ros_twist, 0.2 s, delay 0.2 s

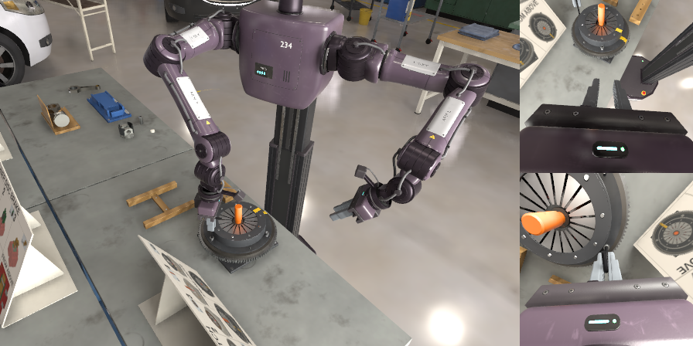R 482 -12 136, 0 -1 -100, 95 31 0, 6. L 359 327 252, 0 -67 -74, -100 0 0, 24. Base. Camera 1138 446 951, -72 -34 -61, -46 89 5

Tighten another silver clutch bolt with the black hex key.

right_twist: {linear: {x: 0.000, y: 0.003, z: -0.001}, angular: {x: -0.02, y: 0.01, z: -2.13}}
right_gripper: {position: 0.000}
left_twist: {linear: {x: 0.000, y: 0.000, z: 0.000}, angular: {x: 0.00, y: 0.00, z: 0.00}}
left_gripper: {position: 0.024}
cmd_vel: {linear: {x: 0.000, y: 0.000}, angular: {z: 0.00}}
